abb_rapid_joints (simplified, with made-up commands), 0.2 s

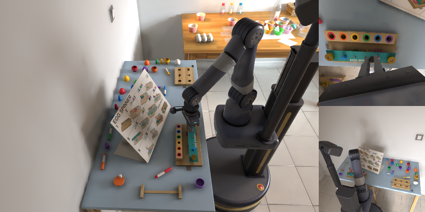R joints -29 16 112 0 51 9, 335 156 92, 0 0 -100, 35 -94 0, 15. Torso joints 417. Base. Camera 407 874 957, 8 -71 -70, -100 -6 -5
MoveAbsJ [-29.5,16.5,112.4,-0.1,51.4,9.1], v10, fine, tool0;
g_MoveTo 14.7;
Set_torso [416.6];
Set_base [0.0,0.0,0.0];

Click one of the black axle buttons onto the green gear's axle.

MoveAbsJ [-36.3,19.8,110.6,0.4,50.3,9.0], v300, fine, tool0;
g_MoveTo 0.3;
Set_base [0.0,-0.1,0.0];
